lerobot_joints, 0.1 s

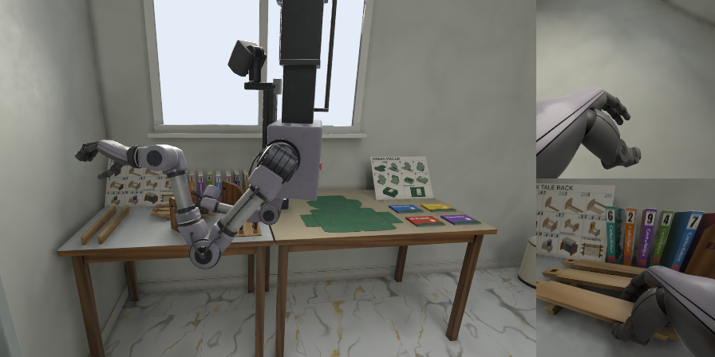R joints 9 -8 90 -44 -64 94, 562 -311 812, 53 6 -85, 21 -98 6, 38, tips 15 19 124, 23 73 125, 5 73 125, -11 40 66, -27 38 60. L joints 31 12 132 5 -74 -1, 577 314 1222, 78 12 -61, -62 12 -77, 49, tips 15 -15 124, 23 -79 126, 5 -79 125, -14 -80 122, -35 -80 110. Torso joints 419. Base. Camera -73 1045 1438, 16 -95 -28, -98 -17 2
{"right_j1.pos": 8.6, "right_j2.pos": -7.6, "right_j3.pos": 90.2, "right_j4.pos": -44.3, "right_j5.pos": -63.8, "right_j6.pos": 94.1, "right_grip.pos": 40, "right_thumb_x.pos": 15.2, "right_thumb_y.pos": 19.5, "right_thumb_z.pos": 124.3, "right_index_x.pos": 22.8, "right_index_y.pos": 72.8, "right_index_z.pos": 125.4, "right_middle_x.pos": 5.0, "right_middle_y.pos": 72.6, "right_middle_z.pos": 125.3, "right_ring_x.pos": -11.3, "right_ring_y.pos": 39.9, "right_ring_z.pos": 65.9, "right_little_x.pos": -27.1, "right_little_y.pos": 37.9, "right_little_z.pos": 59.5, "left_j1.pos": 31.4, "left_j2.pos": 12.1, "left_j3.pos": 131.9, "left_j4.pos": 5.4, "left_j5.pos": -74.4, "left_j6.pos": -0.6, "left_grip.pos": 51, "left_thumb_x.pos": 15.3, "left_thumb_y.pos": -14.9, "left_thumb_z.pos": 124.3, "left_index_x.pos": 23.4, "left_index_y.pos": -78.9, "left_index_z.pos": 125.7, "left_middle_x.pos": 5.0, "left_middle_y.pos": -79.2, "left_middle_z.pos": 125.3, "left_ring_x.pos": -13.7, "left_ring_y.pos": -79.7, "left_ring_z.pos": 121.7, "left_little_x.pos": -34.9, "left_little_y.pos": -79.8, "left_little_z.pos": 109.9, "t1.pos": 419.0, "forward.pos": 0.0, "left.pos": 0.0, "turn_left.pos": 0.0}

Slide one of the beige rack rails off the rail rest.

{"right_j1.pos": 8.6, "right_j2.pos": -7.6, "right_j3.pos": 90.2, "right_j4.pos": -44.3, "right_j5.pos": -63.8, "right_j6.pos": 94.1, "right_grip.pos": 22, "right_thumb_x.pos": 16.2, "right_thumb_y.pos": 36.5, "right_thumb_z.pos": 120.4, "right_index_x.pos": 21.7, "right_index_y.pos": 64.1, "right_index_z.pos": 123.5, "right_middle_x.pos": 5.0, "right_middle_y.pos": 65.0, "right_middle_z.pos": 122.5, "right_ring_x.pos": -11.3, "right_ring_y.pos": 39.9, "right_ring_z.pos": 63.9, "right_little_x.pos": -27.1, "right_little_y.pos": 37.9, "right_little_z.pos": 57.5, "left_j1.pos": 31.4, "left_j2.pos": 12.2, "left_j3.pos": 131.9, "left_j4.pos": 5.4, "left_j5.pos": -74.4, "left_j6.pos": -0.6, "left_grip.pos": 51, "left_thumb_x.pos": 15.4, "left_thumb_y.pos": -14.7, "left_thumb_z.pos": 124.3, "left_index_x.pos": 23.5, "left_index_y.pos": -79.0, "left_index_z.pos": 125.7, "left_middle_x.pos": 5.0, "left_middle_y.pos": -78.4, "left_middle_z.pos": 124.8, "left_ring_x.pos": -14.1, "left_ring_y.pos": -79.4, "left_ring_z.pos": 121.7, "left_little_x.pos": -34.9, "left_little_y.pos": -80.2, "left_little_z.pos": 109.2, "t1.pos": 419.0, "forward.pos": 0.0, "left.pos": 0.0, "turn_left.pos": 0.0}
